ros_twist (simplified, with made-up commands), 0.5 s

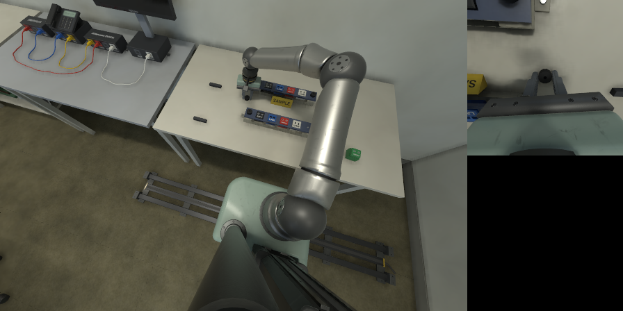R 584 272 14, 0 0 -100, -14 99 0, 28. Base. Camera -14 166 687, 35 11 -93, 29 -96 0

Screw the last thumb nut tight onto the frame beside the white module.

twist: {linear: {x: 0.000, y: 0.000, z: 0.020}, angular: {x: 0.00, y: 0.00, z: 0.00}}
gripper: {position: 0.001}
cmd_vel: {linear: {x: 0.000, y: 0.000}, angular: {z: 0.000}}
